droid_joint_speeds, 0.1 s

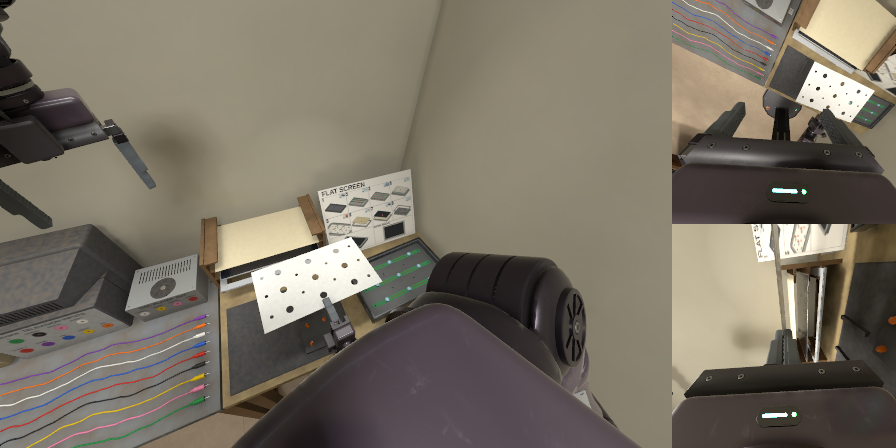R joints -41 20 -41 109 66 19 -73, 321 -217 197, 95 -31 -6, -6 3 -100, 1. L joints 148 -6 -135 67 -77 71 147, 512 23 603, 0 0 -100, 0 -100 0, 110. Torso joints 921. Base. Head -43 47. Camera 112 -56 806, 50 -46 -73, -68 -73 0

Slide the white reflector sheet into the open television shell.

[-0.45, 0.69, 0.26, 0.13, 0.10, -0.09, 0.65, 1.00, 0.00, -0.02, -0.02, -0.02, 0.00, 0.02, -0.01, 0.00, -0.002, 0.000, 0.000, 0.00, 0.00, 0.00]
